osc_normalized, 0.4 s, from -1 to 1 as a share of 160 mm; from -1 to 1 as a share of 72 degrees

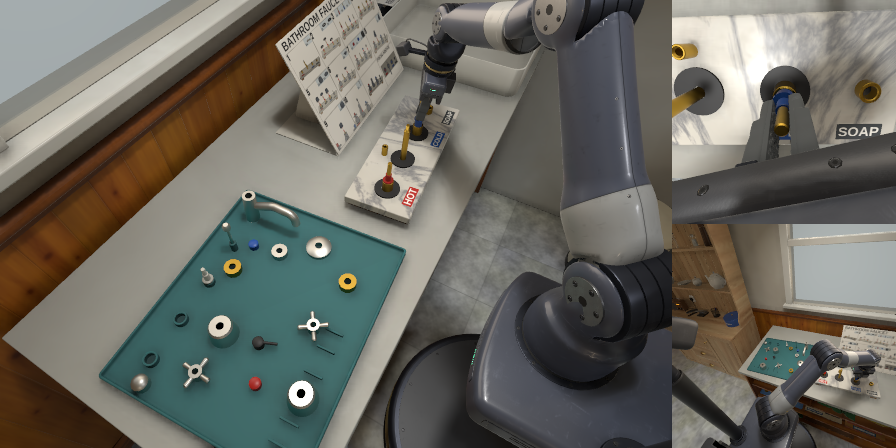R 492 -385 105, 14 4 -99, 35 -94 1, 12. Base. Camera 250 404 749, 31 -50 -81, -86 -51 -2

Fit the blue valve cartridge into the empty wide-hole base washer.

[-0.005, -0.001, -0.061, 0.000, 0.000, 0.000, 0.99, 0.000, 0.000, 0.000]
